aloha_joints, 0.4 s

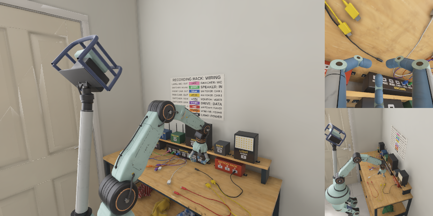R joints 5 26 86 15 54 -103, 556 -1 109, 12 19 -97, 0 98 19, 34, tips 0 -25 133, 22 13 133, -22 12 133. Torso joints 233. Base. Camera -327 -534 628, 72 68 -15, 68 -73 -5
[0.091, 0.449, 1.494, 0.266, 0.945, -1.794, 0.24, 0.000, -0.025, 0.133, 0.022, 0.013, 0.133, -0.022, 0.012, 0.133, 0.233, 0.000, 0.000, 0.000]

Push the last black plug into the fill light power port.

[-0.011, 0.678, 1.207, 0.156, 1.035, -1.965, 0.24, 0.000, -0.026, 0.133, 0.022, 0.013, 0.133, -0.022, 0.012, 0.132, 0.233, 0.000, 0.000, 0.000]
